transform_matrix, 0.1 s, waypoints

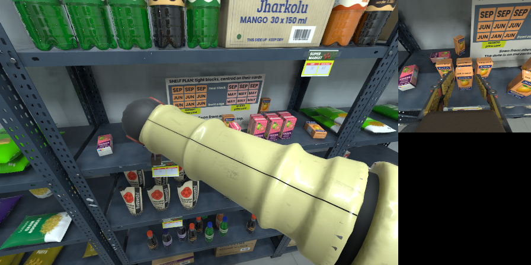R 556 223 96, 81 -1 -59, -1 -100 0, 59. Base. Head -10 32. Camera 62 178 397, 83 -15 -53, -17 -98 0
matrix: 0.589 -0.009 0.808 0.556 -0.004 -1.000 -0.008 0.223 0.808 0.001 -0.589 0.096; gripper: 0.059
base: 0.000 0.000 0.000
head: -0.174 0.559

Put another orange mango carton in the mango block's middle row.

matrix: 0.583 -0.146 0.799 0.533 -0.093 -0.989 -0.113 0.190 0.807 -0.008 -0.591 0.115; gripper: 0.068
base: 0.000 0.001 0.000
head: -0.176 0.561
